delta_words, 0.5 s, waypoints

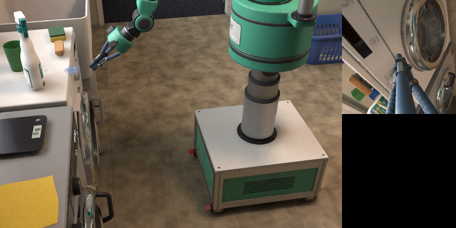R -345 879 1544, -75 66 -11, 58 73 36, 2. Camera 1637, -1 59 81, 100 2 0

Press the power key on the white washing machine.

R left 41 away 63 tipaway 3 close 2
